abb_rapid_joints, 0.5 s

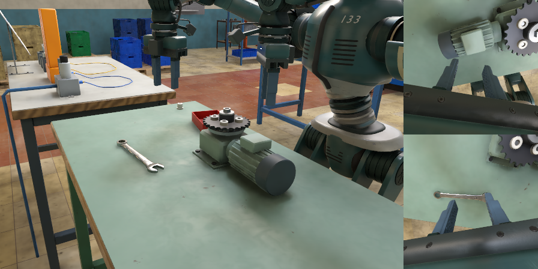R joints 118 28 -118 79 -63 82 19, 532 -166 206, 0 0 -100, -42 91 0, 50. L joints 126 28 -114 110 -62 76 -137, 392 85 209, 0 0 -100, -48 -88 0, 44. Torso joints 406. Base. Camera 885 651 405, -46 -81 -37, -87 49 1
T_ROB_R: MoveAbsJ [118.3,27.7,-118.2,79.4,-63.0,82.0,18.6], vmax, fine, tool0;
T_ROB_R: g_MoveTo 50.4;
T_ROB_L: MoveAbsJ [126.0,28.1,-113.5,110.2,-61.7,75.8,-136.8], vmax, fine, tool0;
T_ROB_L: g_MoveTo 44.3;
Set_torso [406.3];
Set_base [0.0,0.0,0.0];

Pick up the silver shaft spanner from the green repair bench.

T_ROB_R: MoveAbsJ [115.3,22.4,-126.1,66.0,-57.7,78.3,62.5], vmax, fine, tool0;
T_ROB_L: MoveAbsJ [125.7,27.6,-113.2,109.8,-61.9,75.3,-136.8], vmax, fine, tool0;
Set_base [-0.1,0.0,0.0];
